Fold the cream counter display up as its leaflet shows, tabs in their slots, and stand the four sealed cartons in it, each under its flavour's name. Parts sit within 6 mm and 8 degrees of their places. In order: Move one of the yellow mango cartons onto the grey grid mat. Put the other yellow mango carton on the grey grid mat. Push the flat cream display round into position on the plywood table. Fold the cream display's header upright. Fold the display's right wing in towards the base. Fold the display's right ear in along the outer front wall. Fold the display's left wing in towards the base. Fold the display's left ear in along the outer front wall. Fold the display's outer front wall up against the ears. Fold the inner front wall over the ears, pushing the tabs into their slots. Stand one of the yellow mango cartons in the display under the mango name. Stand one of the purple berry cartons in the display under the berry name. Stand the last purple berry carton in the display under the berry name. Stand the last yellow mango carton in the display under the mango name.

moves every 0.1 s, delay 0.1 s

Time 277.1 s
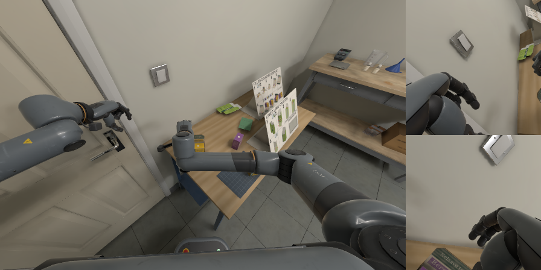C548 R476626360498593537488463592057t517510624i527584625m506583625r484584621e567592299 L420591347505597524481524405024t517481624i526426625m506456575r487459567e370551232

R549515516497487496500t500498500i500502500m500502500e550483490
R553516517497486496500t500498500i500502500m500503500r500502500e551480486
R552516516498486496500t500498500i500502500e546479484
R551516515498486496500t500497500i500502500m500502500r500502500e539478485
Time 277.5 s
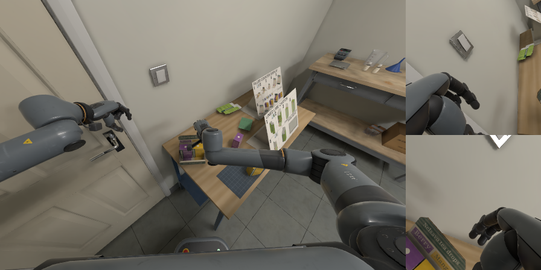C548 R497633367497594533468468589061t517508624i527586625m506586625r484586621e586586295 L420591347505597524480524405024t517481624i526426625m506456575r487459567e369551232

R551516516498486496500i500502500m500502500r500502500e534477485
R553517517498485496500t500497500i500502500m500502500r500503500e528477487
R552516517499486496500i500502500m500502500e522478489
R551515517499486495500t500497500i500503500m500503500r500503500
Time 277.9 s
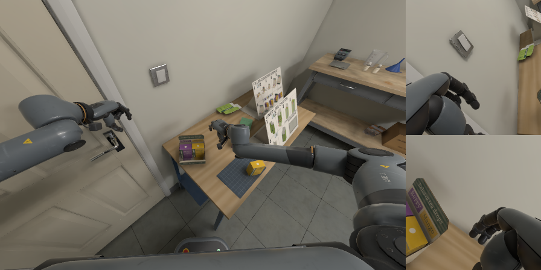C548 R519641374497595530447473581066t517505624i527588625m506588625r484589621e601576289 L420591347505597524481524405024t517481624i526426625m506456575r487459567e370551232

R551516517499486495500t500498500
R552516517500486496500t500498500i500502500m500502500r500502500
R549516515500487496500
R543513514500488496500t500498500i500501500m500501500r500501500
